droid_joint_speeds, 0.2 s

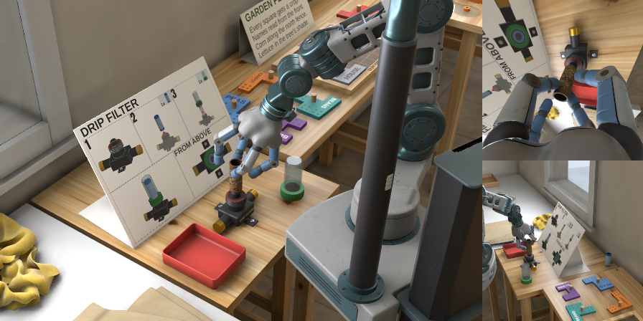R joints 59 -117 -3 134 0 22 -90, 347 184 153, 24 39 -89, -85 52 0, 23, tips 0 -21 158, 42 0 158, 0 22 159, -42 0 157. Torso joints 591. Base. Camera -688 839 1099, 67 -43 -61, -54 -84 0

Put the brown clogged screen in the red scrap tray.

[-0.15, -0.03, -0.12, -0.22, 0.01, 0.37, 0.01, 0.94, 0.000, 0.000, 0.000, 0.000, 0.000, 0.000, 0.000, 0.000, 0.000, 0.000, 0.000, 0.000, 0.000, 0.000, 0.000, 0.00]
